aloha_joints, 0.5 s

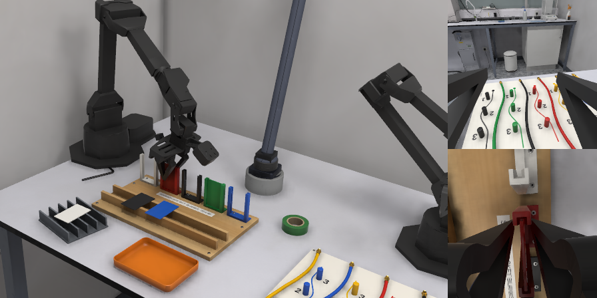R joints 70 7 116 -3 70 -12, 175 -189 56, -3 -23 -97, -99 12 0, 16. L joints -83 -49 169 81 94 54, 264 487 198, 96 -27 -10, -28 -96 -8, 66. Camera 1250 485 720, -82 -40 -42, -46 89 5
[-1.450, -0.856, 2.954, 1.406, 1.649, 0.948, 1.00, 1.216, 0.128, 2.019, -0.054, 1.220, -0.208, 0.24]

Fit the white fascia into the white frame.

[-1.450, -0.856, 2.954, 1.406, 1.649, 0.948, 1.00, 1.203, 0.045, 1.919, -0.067, 1.386, -0.148, 0.49]
